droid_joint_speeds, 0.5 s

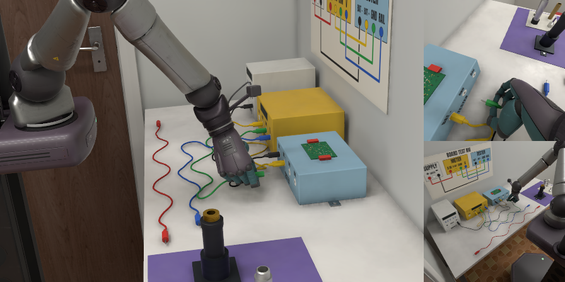R joints 50 54 50 118 77 -44 -7, 515 -83 34, 42 37 -83, 1 -91 -41, 3, tips 18 34 106, 19 58 108, 7 44 63, -10 43 56, -22 42 51. Torso joints 685. Base. Camera 343 -1234 608, 6 92 -38, 99 -10 -7

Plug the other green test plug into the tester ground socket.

[-0.12, 0.08, -0.01, -0.25, 0.20, -0.05, -0.17, 1.00, 0.000, 0.000, 0.000, 0.000, 0.000, 0.000, 0.000, 0.000, 0.000, 0.000, 0.000, 0.000, 0.000, 0.000, 0.000, 0.000, 0.000, 0.000, 0.000]
